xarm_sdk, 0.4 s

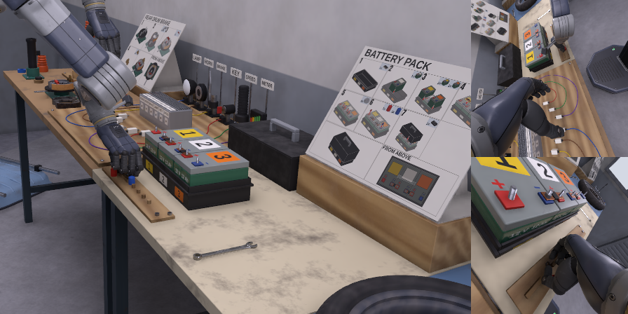R 382 -71 8, 0 1 -100, 37 -93 -1, 6, tips 17 32 106, 18 62 108, 6 43 74, -10 40 66, -21 39 59. L 420 271 251, -7 25 -97, -25 93 26, 85, tips 15 3 124, 21 -97 125, 4 -97 125, -12 -98 122, -27 -94 107. Base. Camera -91 -1344 534, 50 80 -32, 86 -51 6
right.set_servo_cartesian([381.7, -71.5, 8.5, -179.6, 0.0, 22.0])
right.set_gripper_position(57)
right.move_thumb(17.0, 31.5, 106.5)
right.move_index(17.7, 62.5, 108.1)
right.move_middle(6.3, 43.5, 74.3)
right.move_ring(-9.7, 40.3, 66.1)
right.move_little(-21.2, 38.8, 59.3)
left.set_servo_cartesian([419.9, 270.6, 251.0, 165.0, 0.0, -165.1])
left.set_gripper_position(750)
left.move_thumb(15.1, 3.0, 124.3)
left.move_index(21.1, -96.5, 125.3)
left.move_middle(3.8, -97.0, 125.3)
left.move_ring(-12.5, -97.6, 121.7)
left.move_little(-27.4, -94.5, 107.2)
base.move(0.0, 0.0, 0.0)

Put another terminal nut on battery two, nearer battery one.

right.set_servo_cartesian([382.1, -72.9, 2.8, -179.6, 0.0, 22.0])
right.set_gripper_position(56)
right.move_thumb(17.1, 31.5, 106.5)
right.move_index(17.5, 62.2, 108.0)
right.move_middle(6.2, 43.8, 74.3)
right.move_ring(-9.8, 40.4, 66.2)
right.move_little(-21.0, 38.8, 58.5)
left.set_servo_cartesian([419.9, 270.4, 251.1, 165.0, 0.1, -165.1])
left.set_gripper_position(755)
left.move_thumb(15.2, 3.4, 123.6)
left.move_index(21.2, -96.7, 125.2)
left.move_middle(3.7, -97.0, 125.0)
left.move_ring(-12.4, -97.7, 121.6)
left.move_little(-28.2, -97.4, 105.8)
base.move(0.0, -0.1, 0.0)
